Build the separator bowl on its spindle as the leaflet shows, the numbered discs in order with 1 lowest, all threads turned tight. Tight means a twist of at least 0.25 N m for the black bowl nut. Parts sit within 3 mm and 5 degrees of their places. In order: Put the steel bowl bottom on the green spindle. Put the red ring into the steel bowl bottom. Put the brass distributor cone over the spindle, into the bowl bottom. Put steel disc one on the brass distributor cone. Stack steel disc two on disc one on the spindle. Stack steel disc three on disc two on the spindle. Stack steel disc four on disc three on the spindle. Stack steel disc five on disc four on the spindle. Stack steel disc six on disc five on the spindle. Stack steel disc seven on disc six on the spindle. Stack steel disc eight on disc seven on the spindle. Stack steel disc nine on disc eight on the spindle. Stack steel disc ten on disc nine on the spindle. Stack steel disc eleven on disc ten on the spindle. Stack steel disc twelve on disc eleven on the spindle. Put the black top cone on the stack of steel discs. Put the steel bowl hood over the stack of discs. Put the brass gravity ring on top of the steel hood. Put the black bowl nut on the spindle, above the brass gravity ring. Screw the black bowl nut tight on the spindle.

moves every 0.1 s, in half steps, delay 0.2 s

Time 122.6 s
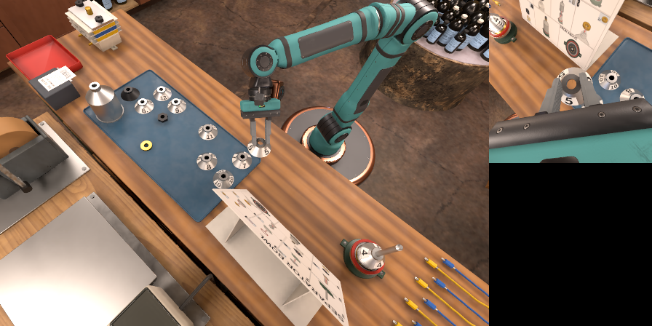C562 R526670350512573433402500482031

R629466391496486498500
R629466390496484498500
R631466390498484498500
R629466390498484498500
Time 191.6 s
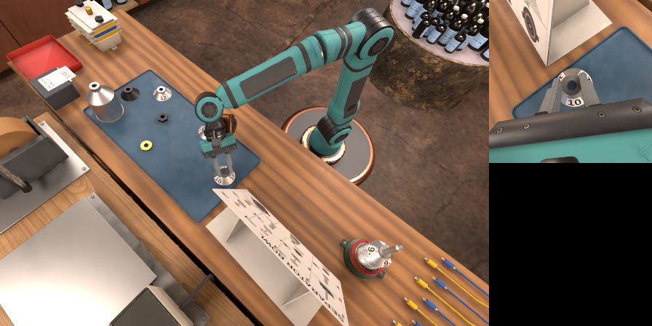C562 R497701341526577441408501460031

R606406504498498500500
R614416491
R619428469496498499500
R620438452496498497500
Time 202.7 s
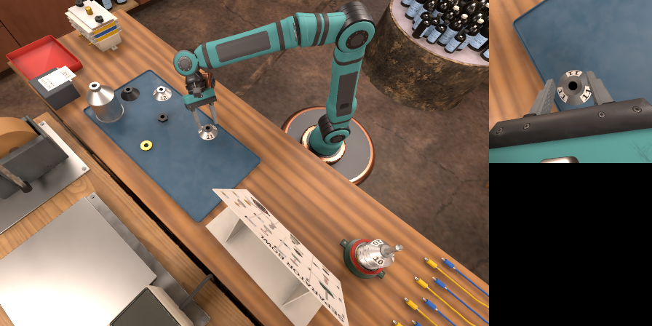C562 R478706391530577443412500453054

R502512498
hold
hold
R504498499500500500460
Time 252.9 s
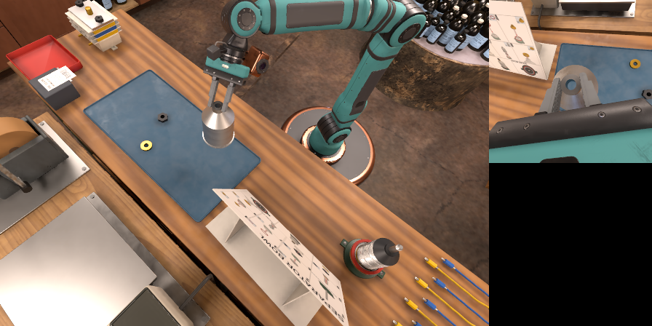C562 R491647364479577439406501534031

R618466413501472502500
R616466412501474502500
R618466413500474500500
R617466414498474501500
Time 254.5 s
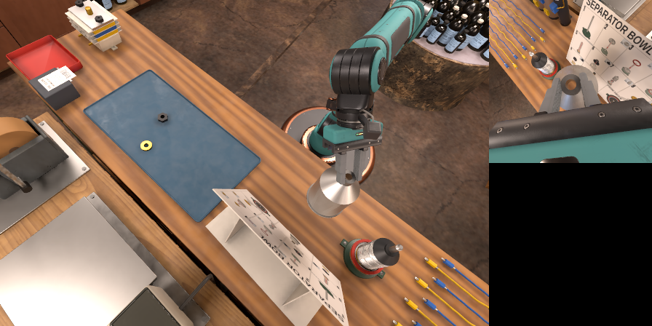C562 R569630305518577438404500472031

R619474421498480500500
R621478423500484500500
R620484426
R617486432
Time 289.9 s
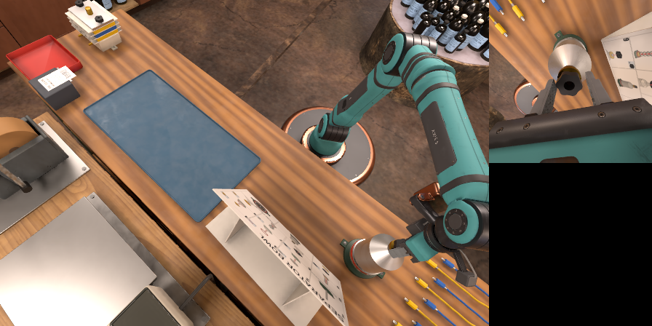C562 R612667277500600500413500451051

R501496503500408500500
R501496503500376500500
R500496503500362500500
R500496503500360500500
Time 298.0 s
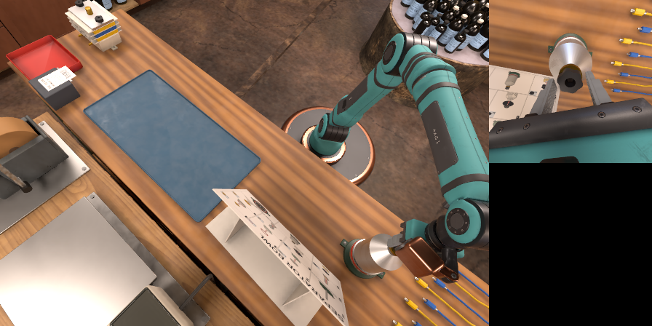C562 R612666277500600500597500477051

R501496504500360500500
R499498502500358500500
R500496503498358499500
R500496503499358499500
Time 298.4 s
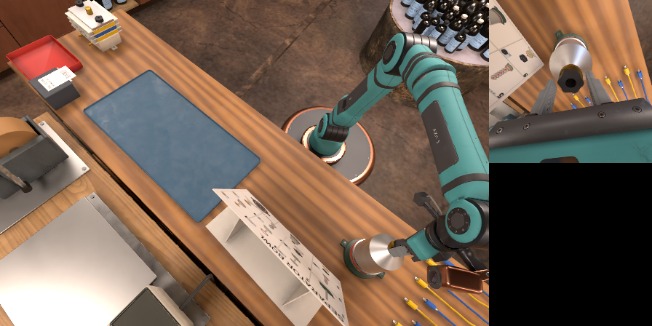C562 R612666277500600500583500556051

R502496503500358500500
R501498502500358500500
R500498502500360500500
R500498502500360500500
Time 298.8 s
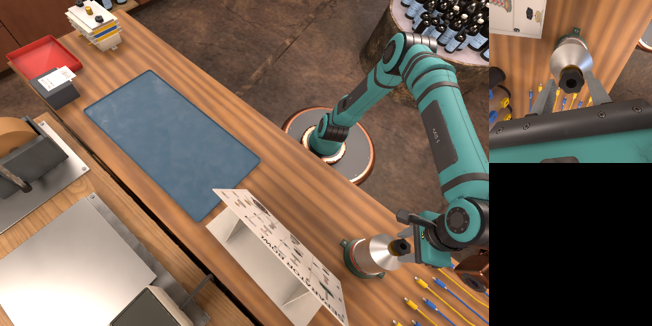C562 R612666277500600499513501599051

R501496504500360500500
R501496503500358500500
R500496503502384501500
R500498503501428502500
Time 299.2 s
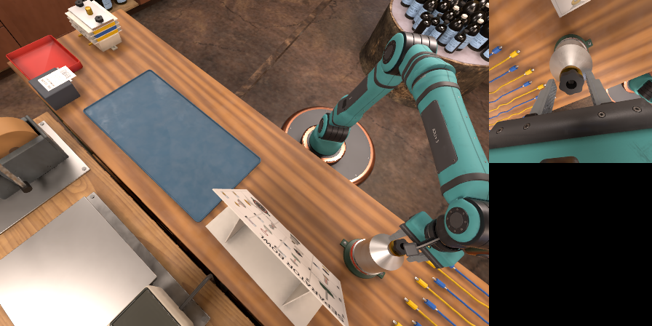C562 R612666277500600499436501576051

hold
hold
R501496504500498500500
hold
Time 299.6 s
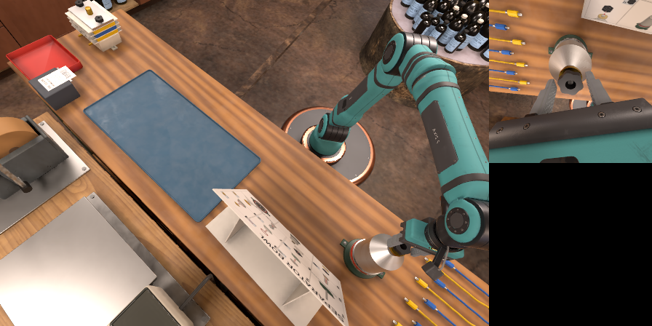C562 R612666277500600500406500534051

hold
R501496502500500500460
R501496502500500500460
R501498502500500500460
R501498502500500500490
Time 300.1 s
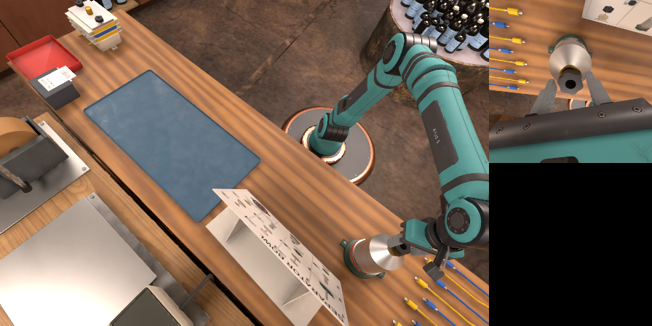C562 R612666277500600500406500533045

R501498502500508500490
R501498502500548500490
R501498502500592500500
R501498502500624500500
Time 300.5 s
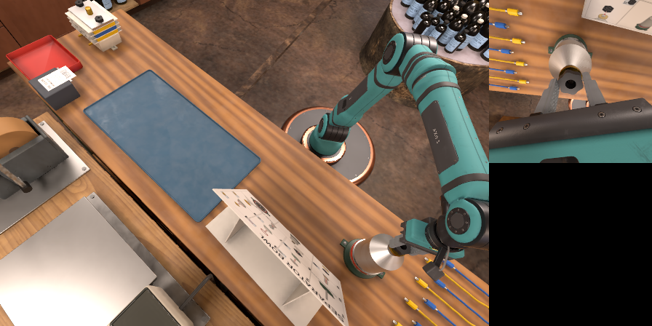C562 R612666277500600500407500536041

R501498502499638498500
R501498501499642499500
R502498501500642500500
R502498501500642500500
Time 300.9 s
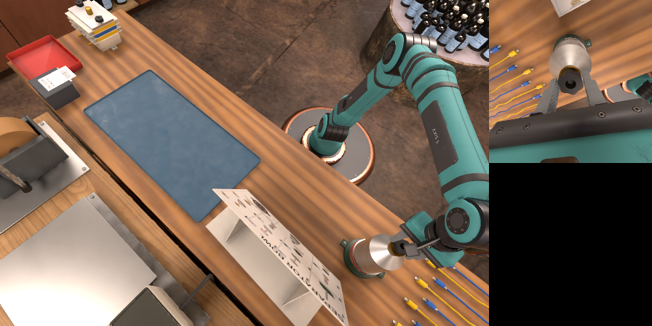C562 R612666277500600500452500588041

R502498500498642500500
R502498500498642500500
R502498500500642500500
R502498499500642500500
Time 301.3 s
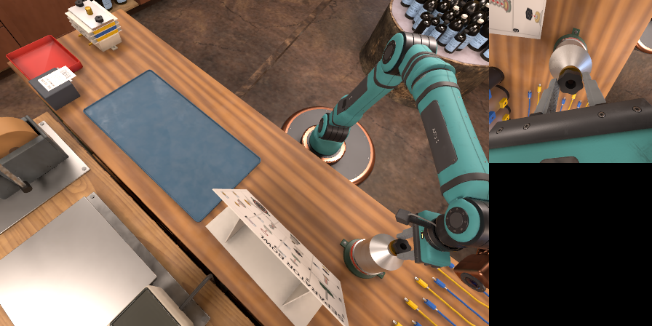C562 R612666278500600500533500594041

R502498499500642500500
R501498499500642500500
R501498498500644500500
R501498498498644499500
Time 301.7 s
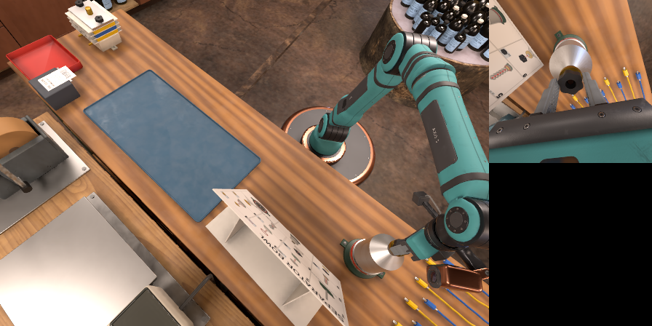C562 R612666278500600500592500539041

R500498498498642500500
R500498496498642500500
R499498496498642501500
R498498496498642501500
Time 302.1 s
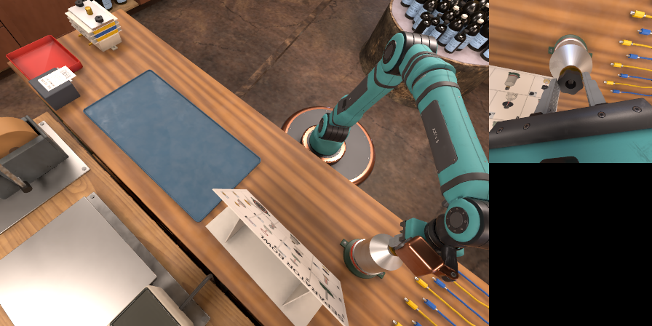C562 R612666278501600500591500458041

R497498497498642501500
R497498498499644502500
R496498498499644502500
R498498500500642502500
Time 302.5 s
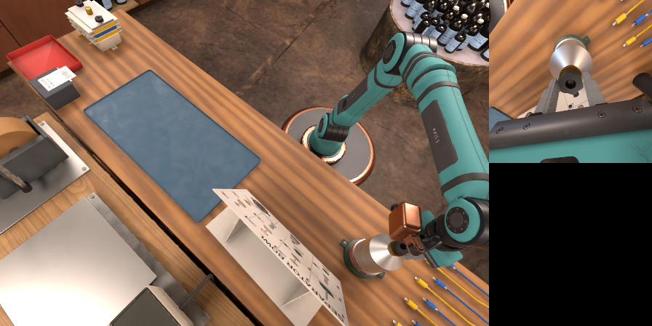C562 R613666278501600500530500404041

R498498500500642500500
R496498501500642500500
R496498502500636500510
R497498502500596500500
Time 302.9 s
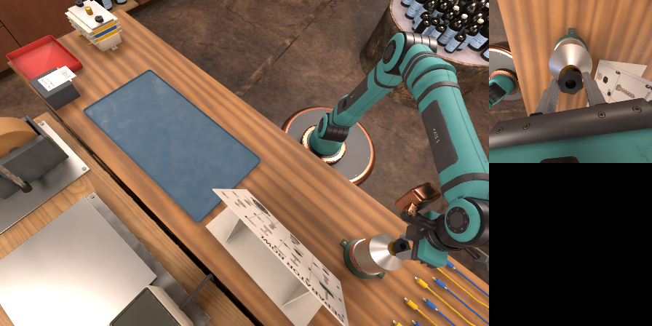C562 R613666277500600499449500414041

R500498503500552500500
R502496504
R502496504500496500500
R501496503500452500500
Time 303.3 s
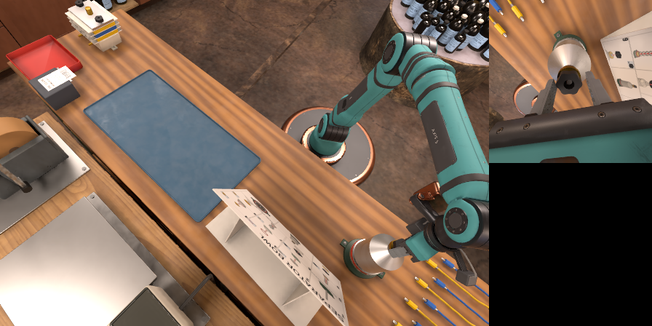C562 R612667277500600499412500452051

R501496503500408500500
R501496503500374500500
R500496503500362500500
R500498503500360500500
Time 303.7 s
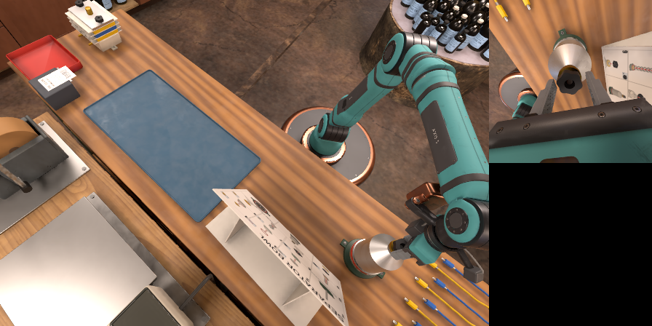C562 R612666277500600500432500427051

R502498504500360500500
R501498504498358500500
R502496504498358502500
R500496502498358501500
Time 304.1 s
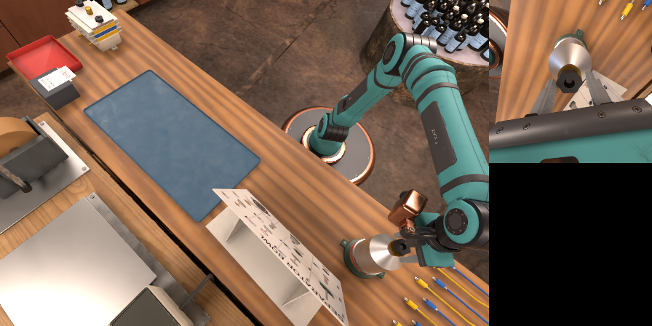C562 R612666277501600500508500400051

R501496503499360502500
R500498503500360500500
R500498503500358500500
R499496503499358498500
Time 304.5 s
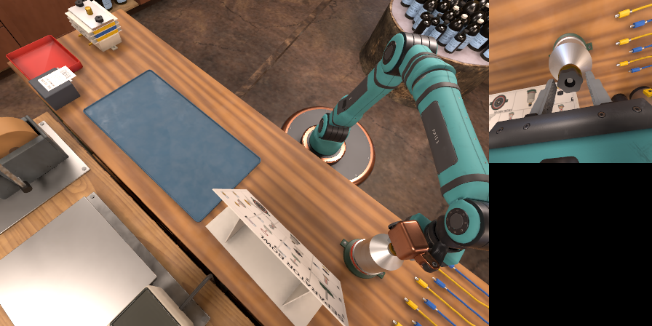C562 R612666277500600500579500439051

R501496502497358499500
R500496504498360500500
R502498504498360500500
R501498504500358500500
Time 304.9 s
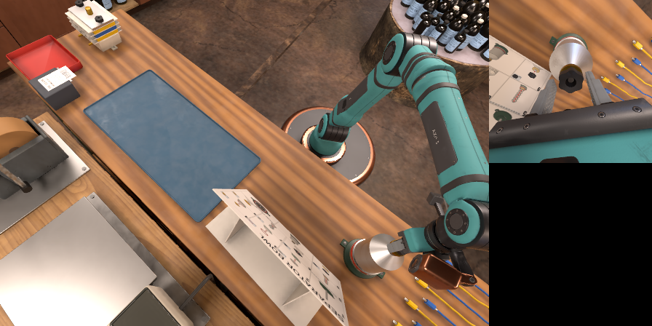C562 R612666277500600500598500518051

R501498503500358500500
R500496503500358500500
R501496502500358500500
R501496502500360500500
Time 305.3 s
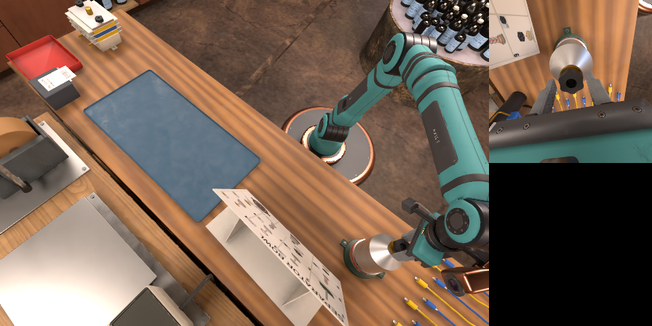C562 R612667277500600500552500585051

R500498502500360500500
R500498504500360498500
R501496504500358498500
R500496504500358500500
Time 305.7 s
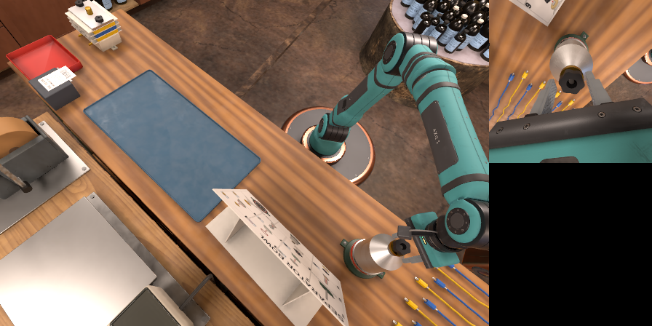C562 R612666277500600500472500596051

R501496503500366500500
R500498503500406500500
R501498502500450500500
hold
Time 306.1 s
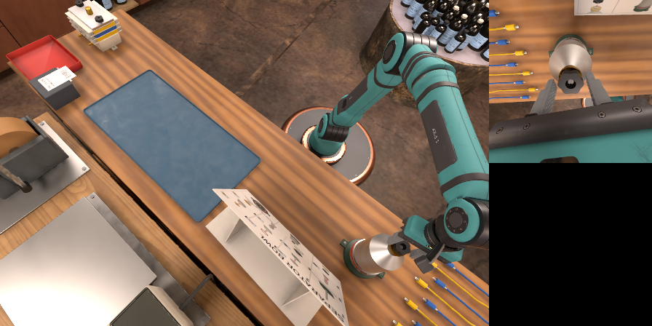C562 R612666277500600499411501546051

hold
hold
hold
R499496504500500500460
R499496504500500500460
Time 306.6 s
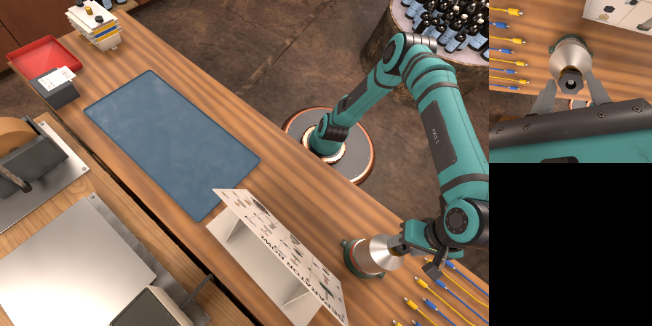C562 R612666277500600500406501534051

R501496504500500500460
hold
R501496504500524500500
R501496504500570500500
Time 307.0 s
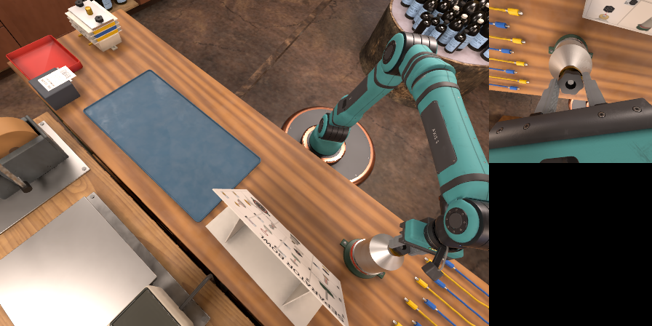C562 R612666277500600500406500534041

R501496504500610500500
R502496504500632500500
R502496503500640500500
R502496501500642500500
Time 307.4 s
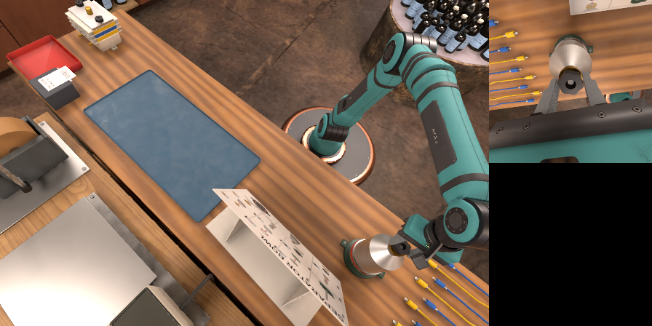C562 R612667277500600500428500569041

R502496501500642500500
R502496501500640500500
R502496500500640500500
R502496500500642500500
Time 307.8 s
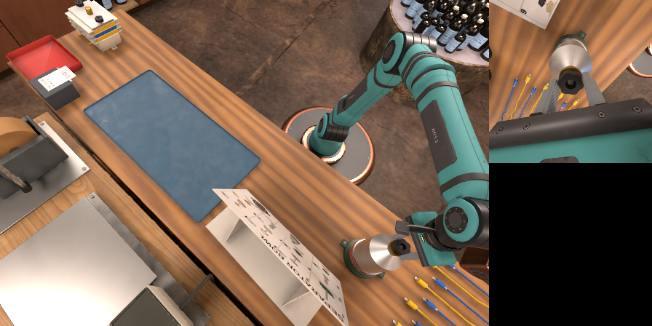C562 R612667278500600500503500600041

R502496499499642498500
R502496499499642498500
R501496499499642499500
R502496497498642499500
